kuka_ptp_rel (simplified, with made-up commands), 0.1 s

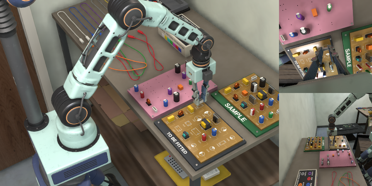R joints 0 34 2 102 -1 45 -92, 529 12 48, 0 0 -100, 100 8 0, 23. Torso joints 363. Camera -176 -1094 1312, 28 68 -68, 89 -44 -7

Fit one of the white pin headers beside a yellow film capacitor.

PTP_REL {A1 0.04, A2 0.17, A3 0.00, A4 -0.01, A5 -0.02, A6 -0.16, A7 -0.02}
GRIP(15.1)
